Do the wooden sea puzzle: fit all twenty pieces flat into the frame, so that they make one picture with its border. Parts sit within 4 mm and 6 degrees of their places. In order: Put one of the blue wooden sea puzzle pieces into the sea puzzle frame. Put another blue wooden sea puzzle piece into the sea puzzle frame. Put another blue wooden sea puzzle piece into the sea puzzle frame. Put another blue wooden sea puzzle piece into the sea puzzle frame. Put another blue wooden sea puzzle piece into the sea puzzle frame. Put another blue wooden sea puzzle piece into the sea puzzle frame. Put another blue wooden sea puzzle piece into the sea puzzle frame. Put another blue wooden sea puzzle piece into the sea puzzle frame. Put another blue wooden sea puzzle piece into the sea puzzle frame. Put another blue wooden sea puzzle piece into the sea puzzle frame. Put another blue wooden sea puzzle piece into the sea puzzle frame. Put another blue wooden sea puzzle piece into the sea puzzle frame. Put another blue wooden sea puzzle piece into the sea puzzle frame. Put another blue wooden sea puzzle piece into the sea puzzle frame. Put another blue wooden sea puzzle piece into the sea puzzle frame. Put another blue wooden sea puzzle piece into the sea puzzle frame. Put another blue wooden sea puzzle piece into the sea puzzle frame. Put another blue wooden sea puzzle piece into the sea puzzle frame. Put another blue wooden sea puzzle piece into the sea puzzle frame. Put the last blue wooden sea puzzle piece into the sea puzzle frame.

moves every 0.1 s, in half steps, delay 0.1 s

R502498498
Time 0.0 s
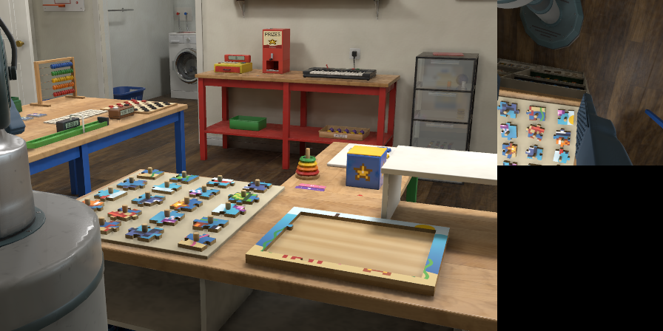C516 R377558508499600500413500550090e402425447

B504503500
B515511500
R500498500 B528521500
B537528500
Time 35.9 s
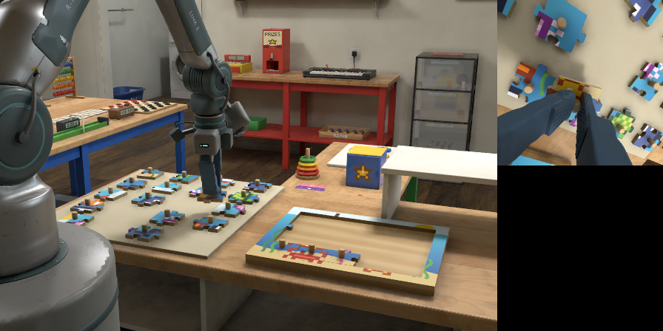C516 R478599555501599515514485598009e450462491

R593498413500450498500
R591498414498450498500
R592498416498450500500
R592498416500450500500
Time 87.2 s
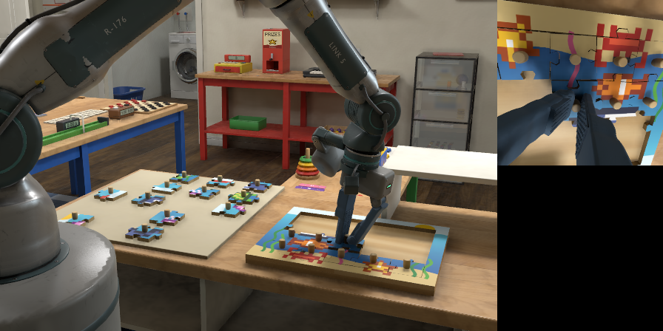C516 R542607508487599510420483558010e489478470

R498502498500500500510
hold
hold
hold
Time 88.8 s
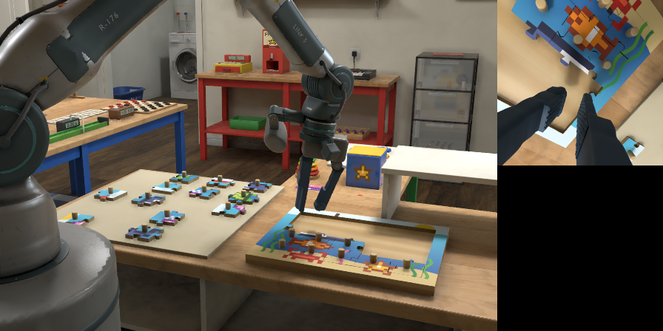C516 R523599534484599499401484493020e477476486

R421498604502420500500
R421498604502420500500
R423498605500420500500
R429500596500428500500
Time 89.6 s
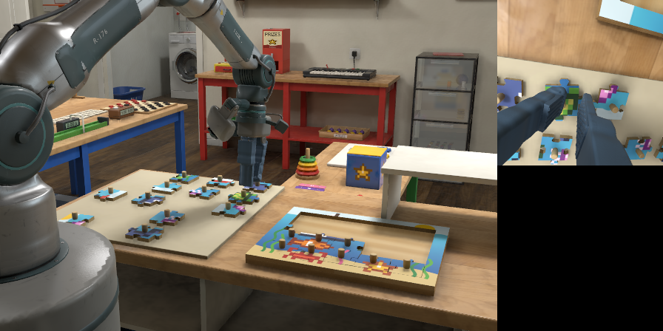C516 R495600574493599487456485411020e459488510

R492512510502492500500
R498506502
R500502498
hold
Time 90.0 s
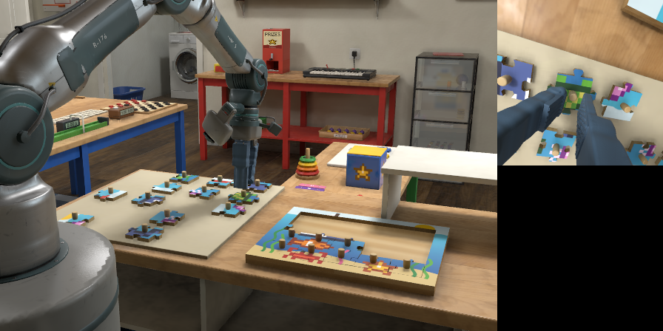C516 R492603577494599487464486408020e458491513

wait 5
R500498498
hold
hold
R502510498
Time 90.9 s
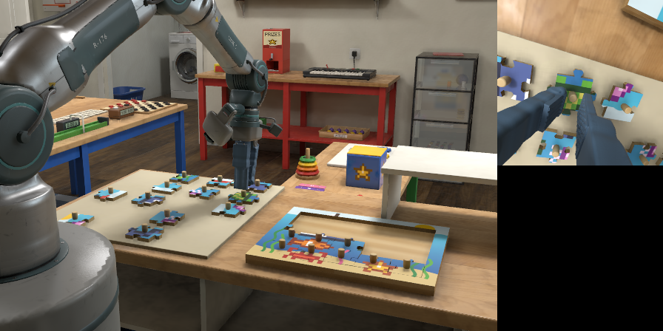C516 R493603577494599487464486408020e458491513

R502524498500498500500
R502528498
R500518500
R500508498
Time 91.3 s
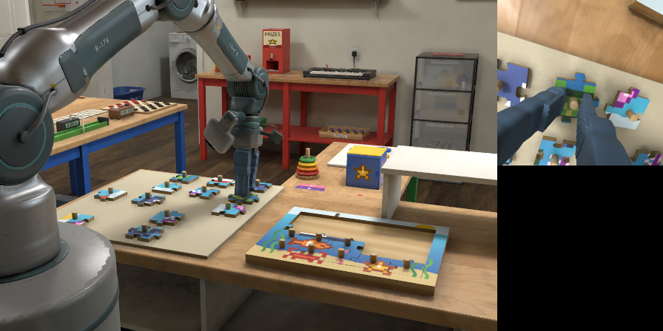C516 R493607577494599487465485407020e459494514

R500504498500500498480
R500502498
hold
hold
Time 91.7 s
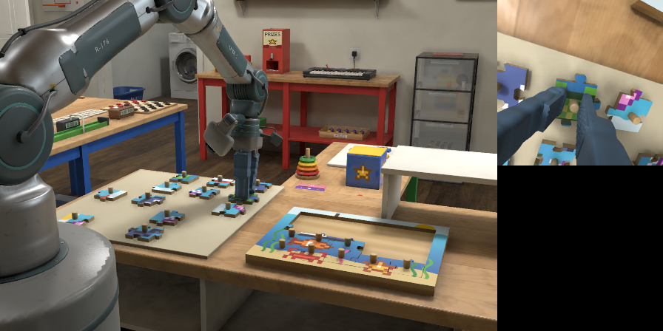C516 R493609577495599486465485408015e459495514

hold
hold
hold
R497496497
R497492497
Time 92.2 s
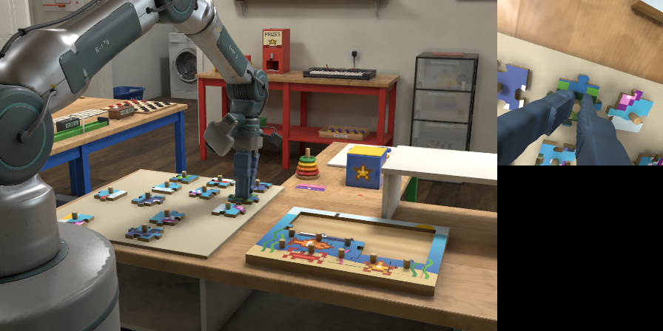C516 R493609577495599486465486407009e459495514

R499478496
R503466495500504500500
R513458483500510500500
R524460470500518502500
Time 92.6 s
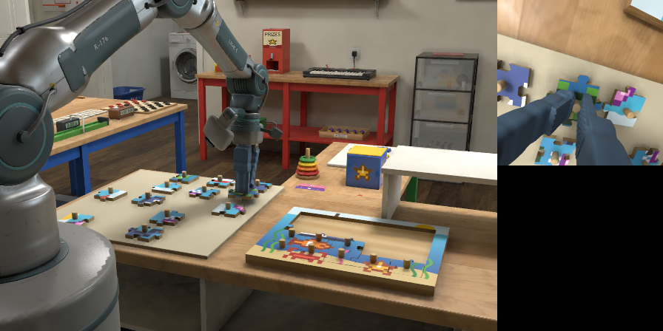C516 R493605577495599486463486408009e459492513

R540468448500530502500
R556478430500542500500
R571488412498554500500
R579494402498562500500
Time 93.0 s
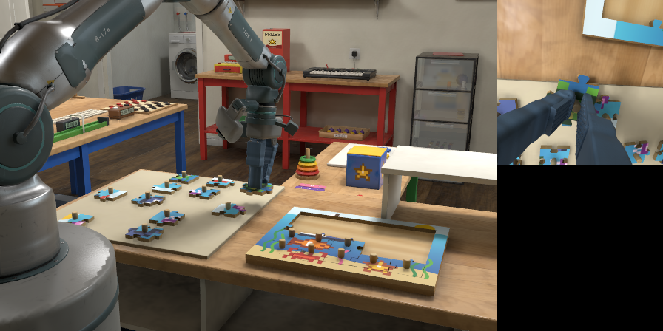C516 R503599565491599488442486419009e463486507

R584498397498564500500
R584496397500564500500
R582496398500564500500
R582496398500562500500
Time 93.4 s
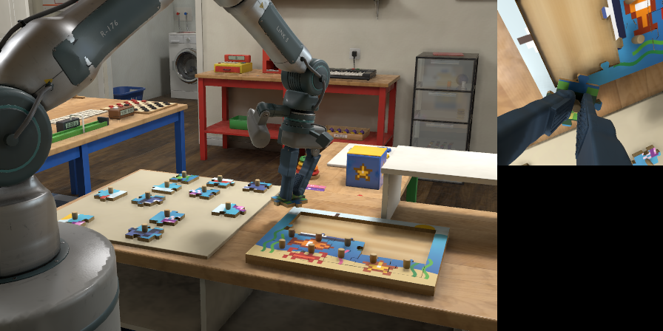C516 R520599545486599493413484454009e473481495

R582498398498562500500
R584498399498564500500
R582498400498564498500
R580498402500562498500
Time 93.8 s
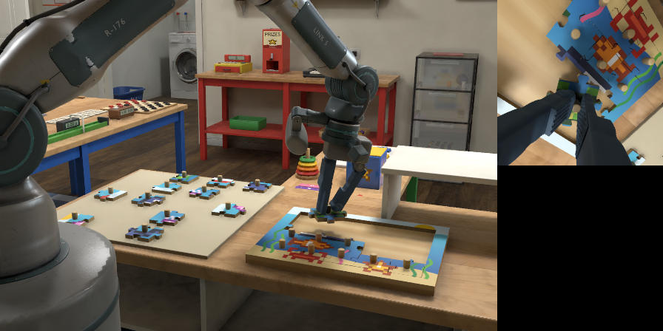C516 R537599524483599500401483497009e483480481

R574500410500556498500
R564502420500550500500
R548510440500538500500
R534518458500526498500
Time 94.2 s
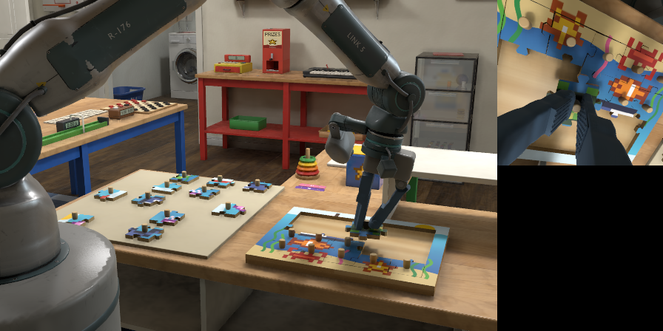C516 R552600506484598507408483535009e491481469

R518524478500514498500
R506522488500506498500
R499512496
R498502498
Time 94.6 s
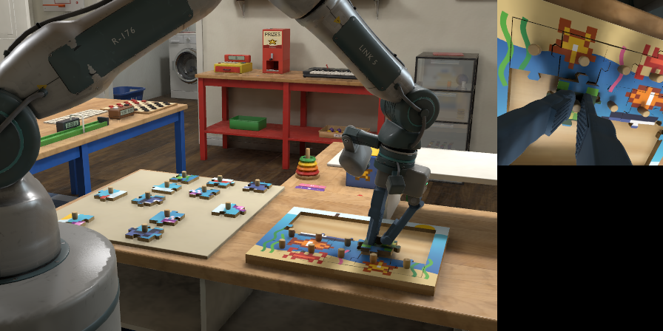C516 R556605501485599508411483543009e495484466

R498496500500500500500
hold
hold
hold
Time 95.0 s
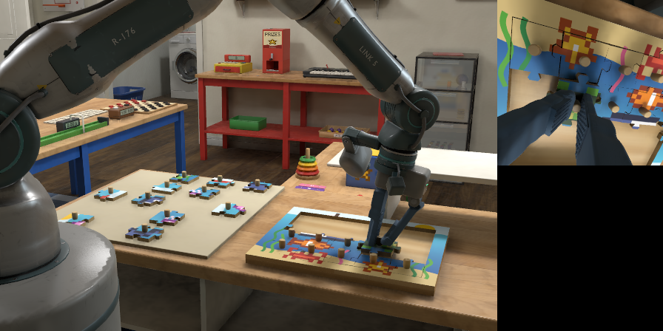C516 R556605501485599508412483543009e495485466

hold
R496498499
R494496501
R496496501
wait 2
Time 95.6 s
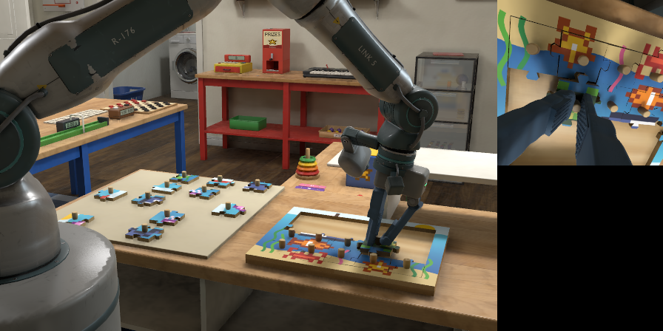C516 R555605502485599508412483543009e495484466

R498498498500496498500
R498500498500492498500
R498502498500492498500
R498502498
R498502498
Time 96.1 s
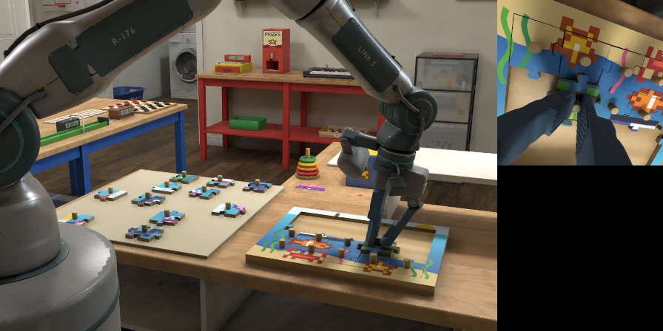C516 R556606502486599507410484540009e495485467

R498502498
hold
hold
R498498500
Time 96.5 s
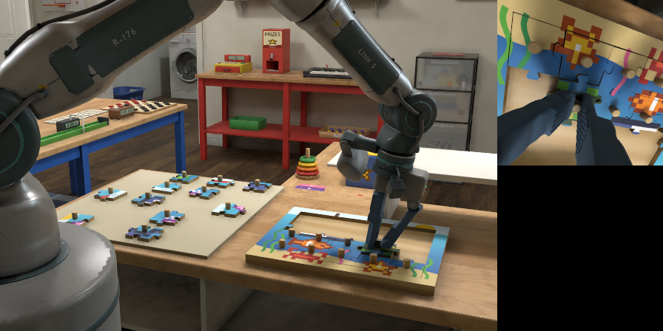C516 R555606501486599507410484540009e495485467

hold
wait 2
R496500499
R496504499
R496506499
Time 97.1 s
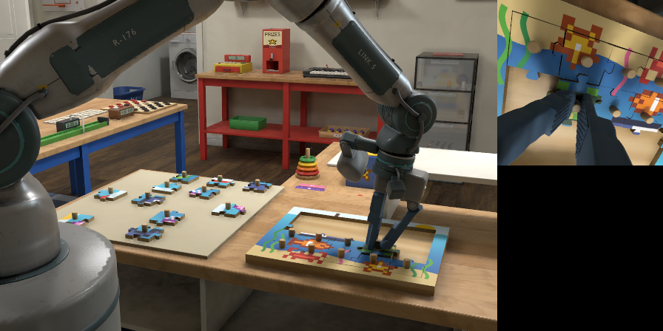C516 R555607502486599507410484540009e495485467

R498502498500500500510
hold
hold
hold
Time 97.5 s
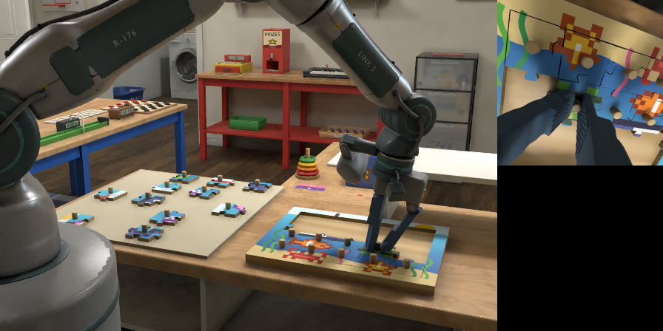C516 R555608502486599507410484540017e496486467

R498496498
R496478499
R494460501
R485454514
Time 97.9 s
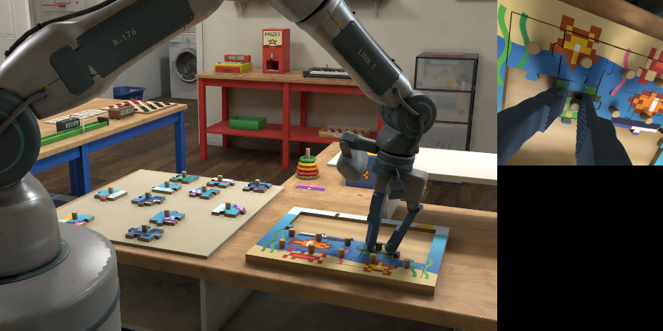C516 R555606501486599507410484540019e495485467

R470466531
R450480552
R434486572
R419492586
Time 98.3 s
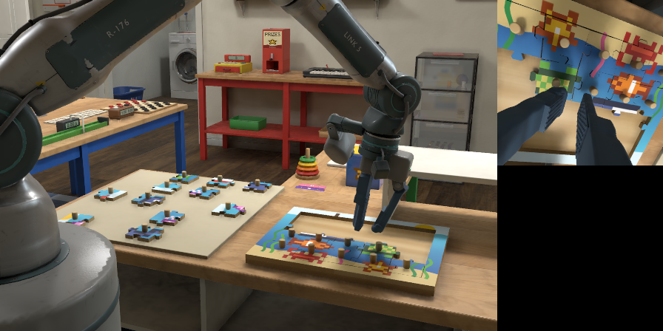C516 R548600509486599507410484540019e491480469

R413494595
R407496599
R408498601
R408498601
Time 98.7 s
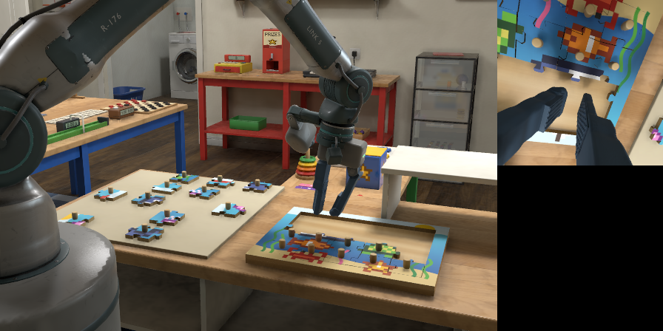C516 R533599527486599506409485540019e482476479

R407496599
R407496599
R409496598
R409498598
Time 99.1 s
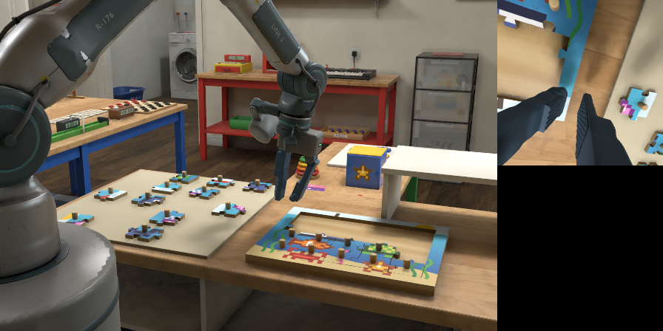C516 R513599550486599506410485540019e472476490

R408498601502500500500
R408498601
R408498601
R409496598
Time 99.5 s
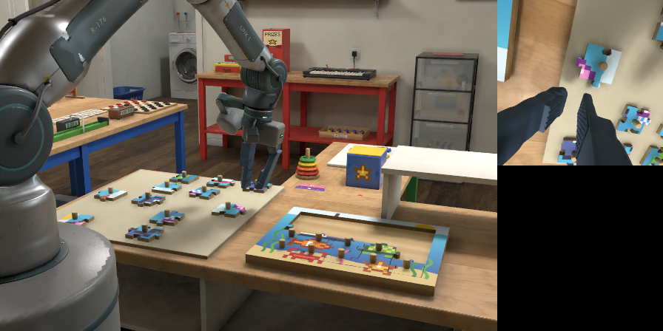C516 R494599571486599506409485540019e463479501

R409498598
R409498598
R409498598
R409498598
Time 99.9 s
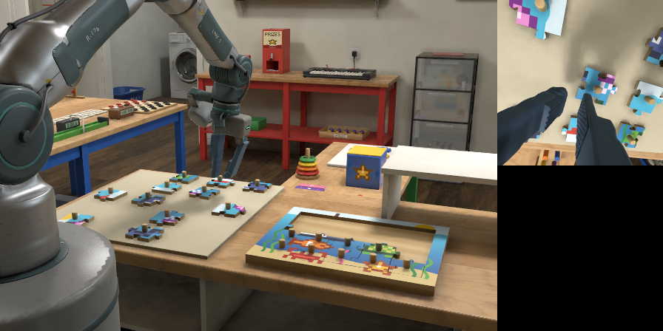C516 R478599589486599506409485540019e453486512

R411498596
R419500588
R431500577502500500500
R447506557
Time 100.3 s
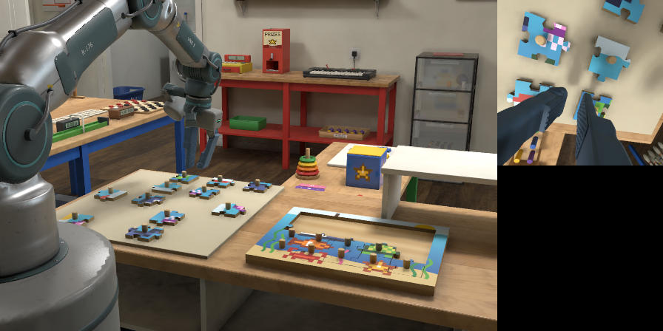C516 R458600612486599506409485540019e444497522

R462510539
R480512521
R494512508
R500506500
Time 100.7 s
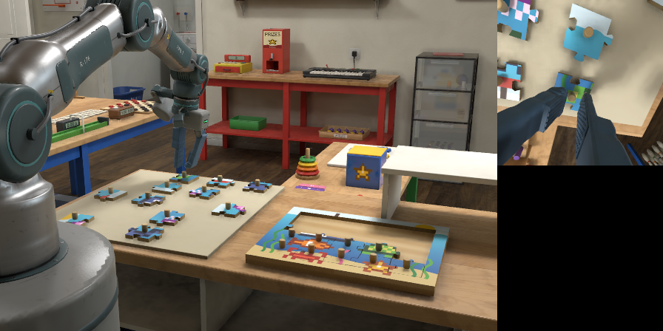C516 R452602620486599506409485540019e439508528

hold
hold
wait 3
R503496495
hold
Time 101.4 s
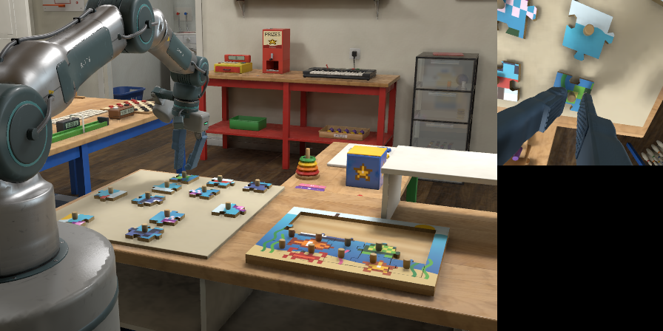C516 R451603620486599506409485539019e439508528

R503496495
R501498496
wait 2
R499506496500498500500
R499520496
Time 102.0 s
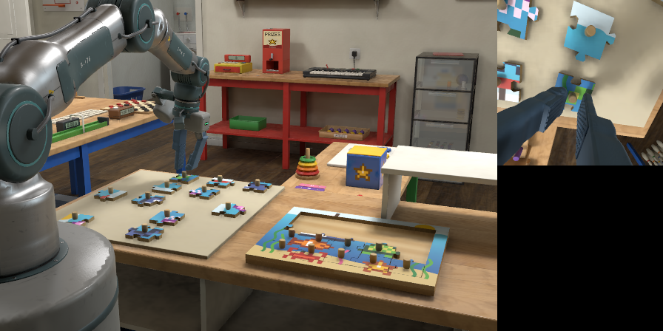C516 R452603619486599506409485539019e440508528

R501526496
R501520496
R503510495500500500500
R501506496500500500481
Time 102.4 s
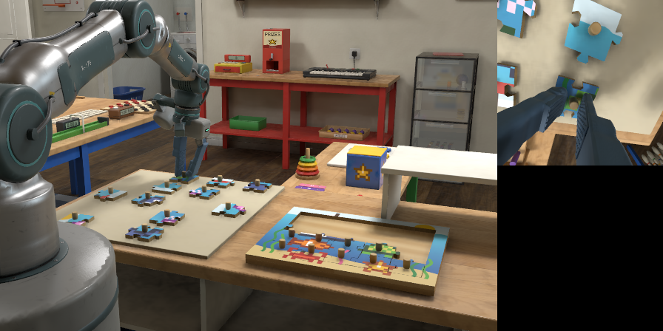C516 R452608619486599506409485539019e440511528

hold
hold
hold
hold
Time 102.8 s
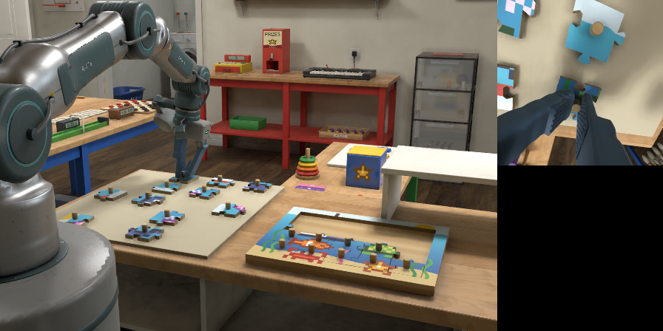C516 R452609619486599506409485539010e440511529

R499498496
R499494496
R501482496
R503468495
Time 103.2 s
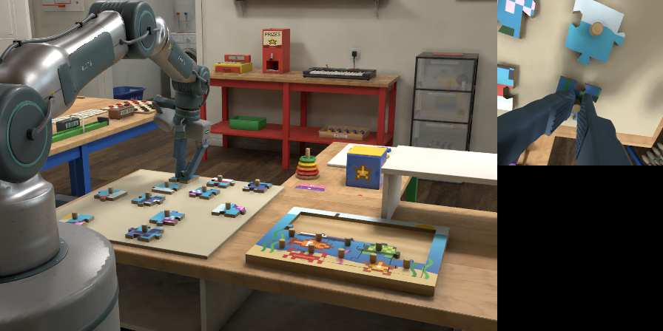C516 R452608619486599506409485539009e440511529

R513458485
R523458472
R543466453
R559474435
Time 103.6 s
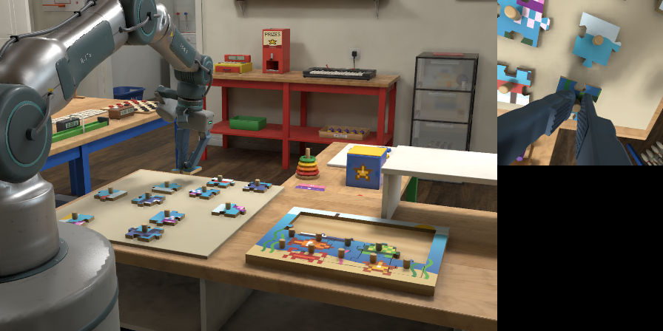C516 R455601616486599506409485539009e441505526

R578484419
R588492407498498500500
R593496401498498500500
R593498401
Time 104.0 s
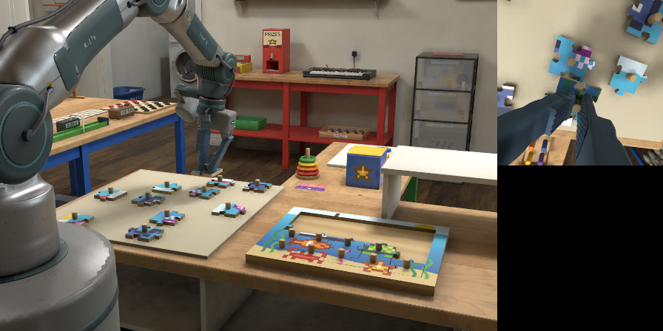C516 R471599599486599506409484538009e448492518

R593496401
R593496401
R593496401500498500500
R593498401
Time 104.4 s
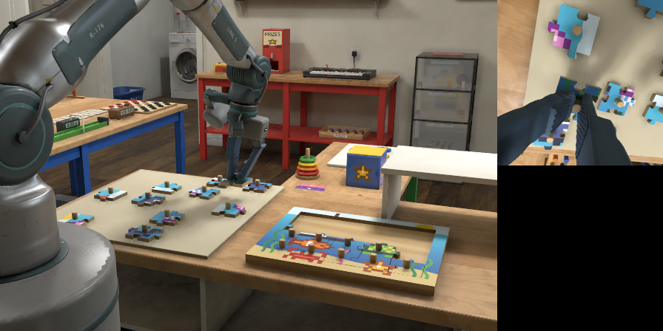C516 R490599579486599506409484538009e458483508

R593498401
R593496401
R593496401
R593498401
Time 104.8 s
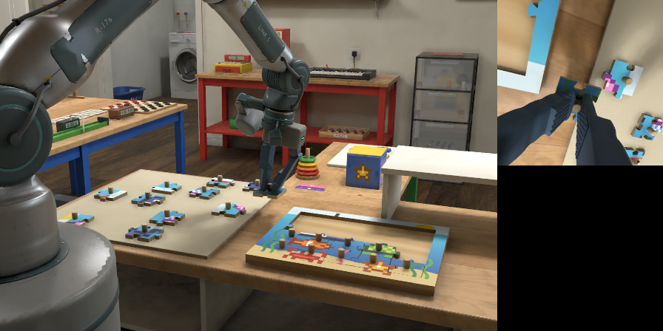C516 R509599559485599507409484537009e468479497

R593498403498498500500
R591498404
R591498404
R591496402
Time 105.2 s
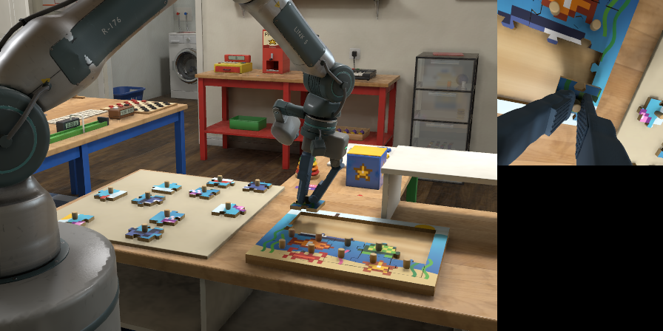C516 R526599541484599507408483536009e478479487

R591496402
R591498402
R591498404
R589498404500498500500
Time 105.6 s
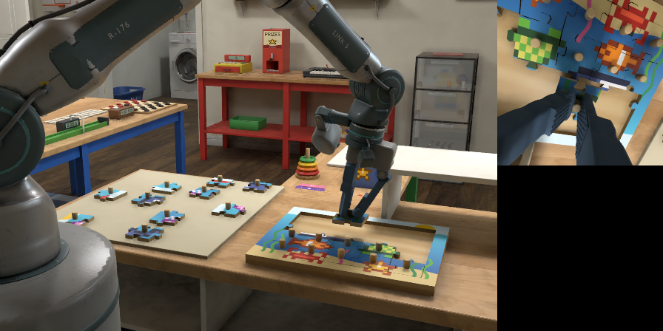C516 R548599518484599507408483536009e488481476

R583500412
R572502420
R556510438
R539516456
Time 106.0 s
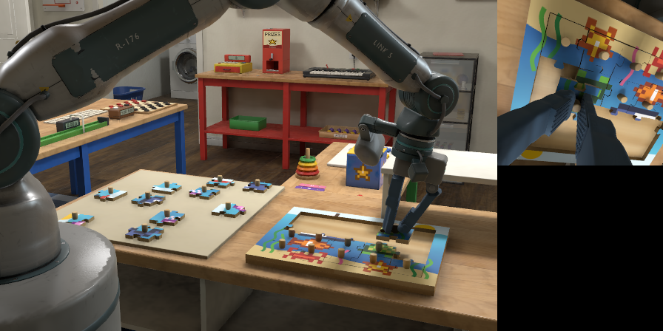C516 R564599501484598507408483535009e497488466

R523524474
R510522488
R501514496
hold
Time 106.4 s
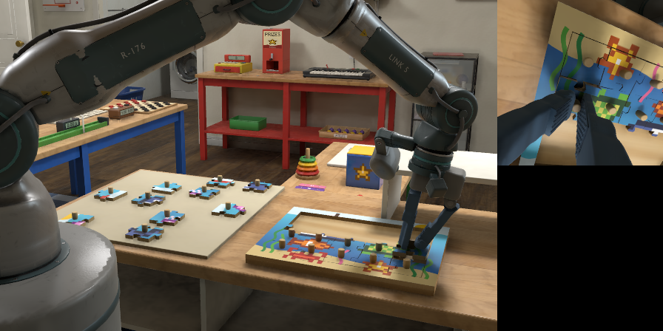C516 R569604496484599506408483535009e501493463

hold
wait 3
R494498501
hold
hold
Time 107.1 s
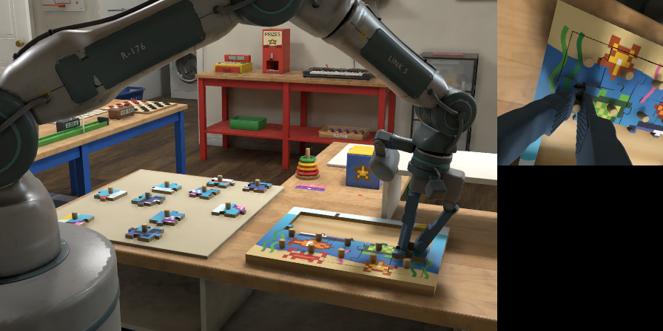C516 R569605496484599506408483535009e502494464

hold
R498498498500498500500
R498500498500496500500
hold
R498500500
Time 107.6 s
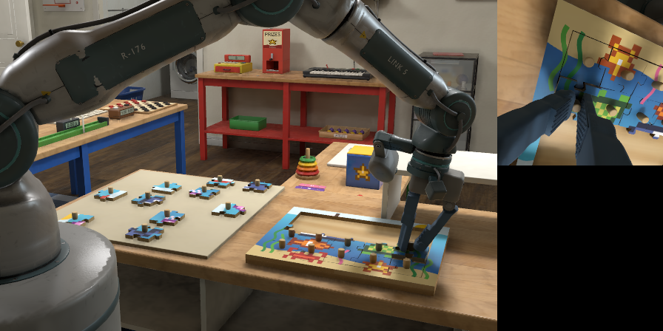C516 R569605496484599506407483534009e502494464

R498502500
R498504500
hold
hold
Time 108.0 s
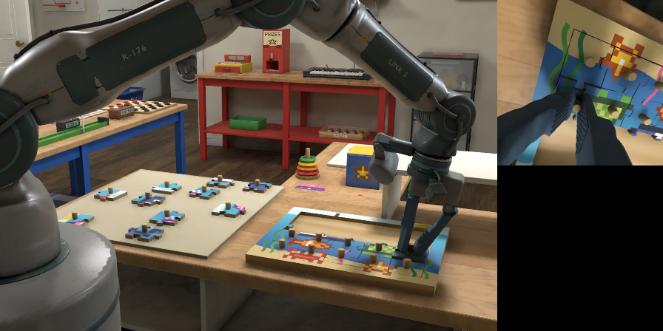C516 R569607496484599506407483534009e502495464

hold
R496500499502498500500
R496504499500496500500
R496506499
R496502499500500498510
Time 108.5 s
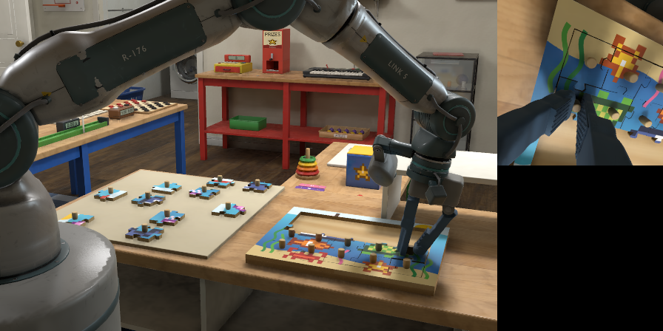C516 R569607496484599506407483533009e502495464

hold
R498498498
hold
R498494498
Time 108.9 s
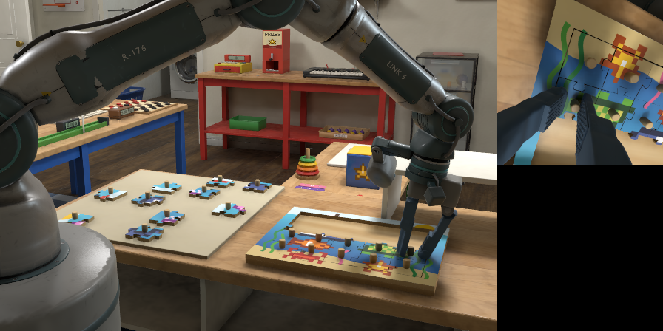C516 R568608496485599506407484533019e502495464

R498478498
R494460501
R480458511
R462468521
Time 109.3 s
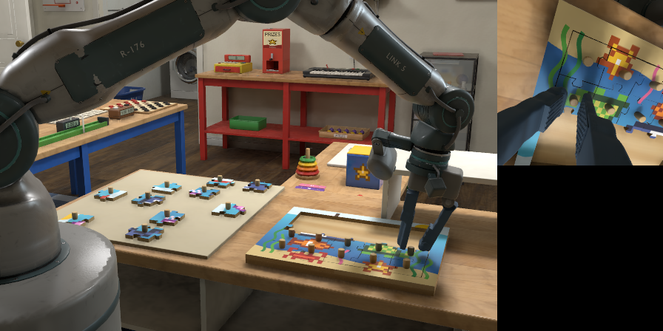C516 R568603497485599506407484533019e501492464

R438478536
R417486549
R396492558
R387494564500502500500
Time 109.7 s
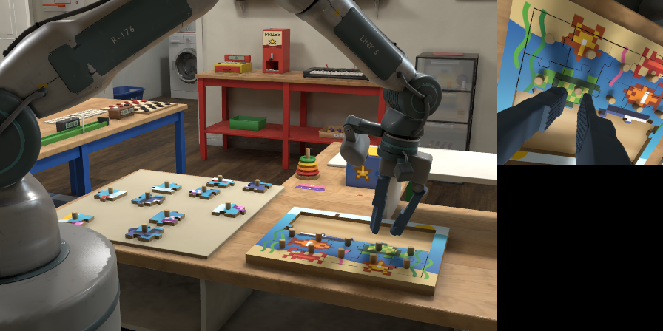C516 R555600505485599506407484533019e494484467

R384496567
R384496567
R384496567500502502500
R382496567
